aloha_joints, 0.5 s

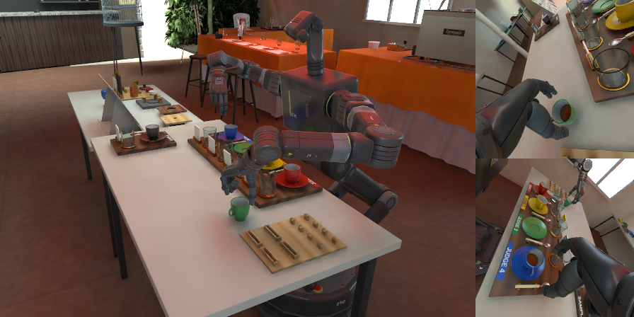R joints 112 97 -82 131 123 -76 -33, 302 -297 154, 0 0 -100, 36 93 0, 74, tips 14 2 124, 24 91 125, 6 92 126, -10 41 66, -21 39 59. L joints 97 63 -85 87 117 -69 -52, 524 297 81, 0 0 -100, -32 95 0, 76, tips 15 -1 125, 24 -92 125, 6 -92 126, -10 -40 66, -21 -39 59. Torso joints 188. Base. Camera 976 1143 622, -42 -81 -40, -89 46 1
[1.696, 1.101, -1.479, 1.524, 2.046, -1.203, -0.904, 0.79, 0.015, -0.001, 0.125, 0.024, -0.092, 0.125, 0.006, -0.092, 0.126, -0.010, -0.040, 0.066, -0.021, -0.039, 0.059, 1.954, 1.700, -1.430, 2.287, 2.144, -1.321, -0.570, 0.78, 0.014, 0.002, 0.124, 0.024, 0.091, 0.125, 0.006, 0.092, 0.126, -0.010, 0.041, 0.066, -0.021, 0.039, 0.059, 0.188, 0.000, 0.000, 0.000]

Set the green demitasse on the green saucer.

[1.672, 1.106, -1.480, 1.532, 2.041, -1.182, -0.915, 0.70, 0.015, -0.005, 0.125, 0.024, -0.087, 0.125, 0.006, -0.087, 0.126, -0.010, -0.040, 0.065, -0.021, -0.040, 0.059, 1.954, 1.700, -1.430, 2.287, 2.144, -1.321, -0.570, 0.77, 0.015, 0.002, 0.124, 0.024, 0.091, 0.125, 0.006, 0.092, 0.126, -0.010, 0.041, 0.066, -0.021, 0.039, 0.059, 0.188, 0.000, 0.000, 0.000]
